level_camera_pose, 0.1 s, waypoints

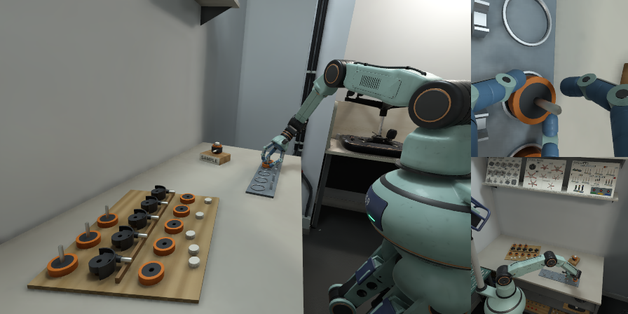R 185 341 1112, -58 76 -29, -71 -31 63, 44, tips 0 -34 147, 18 10 143, -29 18 147. Base. Camera 391, 2 29 96, 100 -9 0
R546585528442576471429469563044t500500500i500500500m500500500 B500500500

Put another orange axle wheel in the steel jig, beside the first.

R546588528442577472429469563028t500510498i500501500m508488496
